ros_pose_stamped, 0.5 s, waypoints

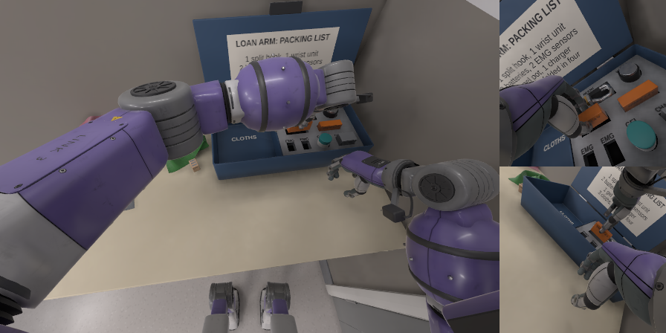R 359 -235 843, 1 0 -100, 90 43 0, 38, tips 15 20 125, 24 74 125, 6 73 126, -10 40 66. L 552 -150 868, 0 0 -100, -99 -15 0, 17, tips 16 -31 125, 23 -63 125, 6 -63 125, -10 -43 56. Base. Head 0 60. Camera 157 0 1285, 50 0 -87, 0 -100 0
right_pose: {position: {x: 0.3589, y: -0.2354, z: 0.8429}, orientation: {x: 0.535, y: 0.845, z: 0.001, w: 0.003}}
right_gripper: {position: 0.0379}
right_thumb: {thumb_x: 0.0146, thumb_y: 0.0203, thumb_z: 0.1246}
right_index: {index_x: 0.0241, index_y: 0.0735, index_z: 0.1249}
right_middle: {middle_x: 0.0063, middle_y: 0.0728, middle_z: 0.1257}
right_ring: {ring_x: -0.0098, ring_y: 0.0403, ring_z: 0.0658}
left_pose: {position: {x: 0.5518, y: -0.1500, z: 0.8685}, orientation: {x: 0.757, y: -0.653, z: -0.002, w: 0.002}}
left_gripper: {position: 0.0171}
left_thumb: {thumb_x: 0.0160, thumb_y: -0.0312, thumb_z: 0.1246}
left_index: {index_x: 0.0234, index_y: -0.0634, index_z: 0.1253}
left_middle: {middle_x: 0.0063, middle_y: -0.0631, middle_z: 0.1248}
left_ring: {ring_x: -0.0100, ring_y: -0.0434, ring_z: 0.0560}
base: {forward: 0.0000, left: 0.0000, turn_left: 0.000}
head: {pan: -0.001, tilt: 1.049}

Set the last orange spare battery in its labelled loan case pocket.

right_pose: {position: {x: 0.3592, y: -0.2356, z: 0.8430}, orientation: {x: 0.535, y: 0.845, z: 0.001, w: 0.003}}
right_gripper: {position: 0.0381}
right_thumb: {thumb_x: 0.0148, thumb_y: 0.0197, thumb_z: 0.1247}
right_index: {index_x: 0.0241, index_y: 0.0736, index_z: 0.1249}
right_middle: {middle_x: 0.0063, middle_y: 0.0728, middle_z: 0.1258}
right_ring: {ring_x: -0.0099, ring_y: 0.0411, ring_z: 0.0651}
left_pose: {position: {x: 0.5520, y: -0.1499, z: 0.8641}, orientation: {x: 0.757, y: -0.653, z: -0.001, w: 0.002}}
left_gripper: {position: 0.0020}
left_thumb: {thumb_x: 0.0160, thumb_y: -0.0472, thumb_z: 0.1196}
left_index: {index_x: 0.0224, index_y: -0.0554, index_z: 0.1223}
left_middle: {middle_x: 0.0054, middle_y: -0.0558, middle_z: 0.1220}
left_ring: {ring_x: -0.0099, ring_y: -0.0435, ring_z: 0.0560}
